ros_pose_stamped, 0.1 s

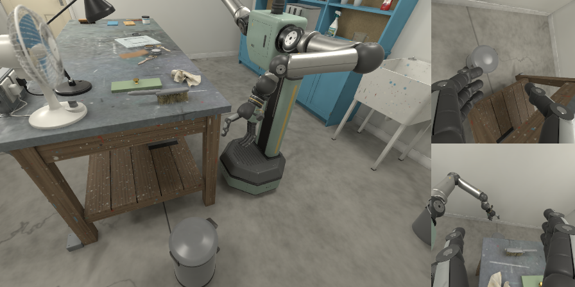R 372 -55 1429, 20 93 -31, 92 -7 38, 126, tips 0 -75 145, 23 74 147, 0 74 147, -23 74 147. L 504 502 908, 58 21 -78, 80 -32 51, 70, tips 0 46 145, 23 -41 147, 0 -41 147, -23 -41 147. Camera 830 1059 1402, -31 -71 -64, -93 37 4
right_pose: {position: {x: 0.3721, y: -0.0553, z: 1.4286}, orientation: {x: -0.511, y: -0.628, z: -0.523, w: 0.267}}
right_gripper: {position: 0.1261}
right_thumb: {thumb_x: 0.0000, thumb_y: -0.0753, thumb_z: 0.1451}
right_index: {index_x: 0.0230, index_y: 0.0736, index_z: 0.1467}
right_middle: {middle_x: 0.0000, middle_y: 0.0736, middle_z: 0.1467}
right_ring: {ring_x: -0.0230, ring_y: 0.0736, ring_z: 0.1467}
left_pose: {position: {x: 0.5037, y: 0.5020, z: 0.9077}, orientation: {x: 0.750, y: 0.574, z: 0.314, w: 0.098}}
left_gripper: {position: 0.0696}
left_thumb: {thumb_x: 0.0000, thumb_y: 0.0460, thumb_z: 0.1453}
left_index: {index_x: 0.0230, index_y: -0.0413, index_z: 0.1467}
left_middle: {middle_x: 0.0000, middle_y: -0.0413, middle_z: 0.1467}
left_ring: {ring_x: -0.0230, ring_y: -0.0413, ring_z: 0.1467}

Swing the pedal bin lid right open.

right_pose: {position: {x: 0.3717, y: -0.0552, z: 1.4281}, orientation: {x: -0.511, y: -0.628, z: -0.523, w: 0.267}}
left_pose: {position: {x: 0.5181, y: 0.5027, z: 0.8597}, orientation: {x: 0.683, y: 0.651, z: 0.305, w: 0.126}}
left_gripper: {position: 0.0699}
left_thumb: {thumb_x: 0.0000, thumb_y: 0.0446, thumb_z: 0.1453}
left_index: {index_x: 0.0230, index_y: -0.0430, index_z: 0.1469}
left_middle: {middle_x: 0.0000, middle_y: -0.0430, middle_z: 0.1469}
left_ring: {ring_x: -0.0230, ring_y: -0.0430, ring_z: 0.1469}
